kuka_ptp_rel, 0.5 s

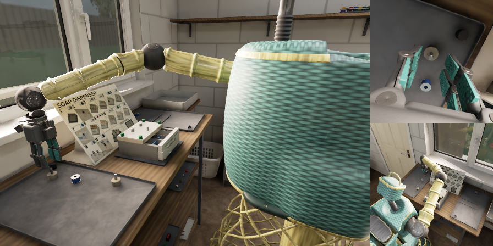R joints 104 -13 68 61 -65 -75 61, 766 346 984, 0 0 -100, 11 -99 0, 44. Torso joints 672. Base. Camera 13 737 1397, 41 -83 -37, -90 -44 -1

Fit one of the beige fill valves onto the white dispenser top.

PTP_REL {A1 -2.81, A2 -0.54, A3 -1.70, A4 -0.48, A5 -1.55, A6 2.34, A7 0.20}
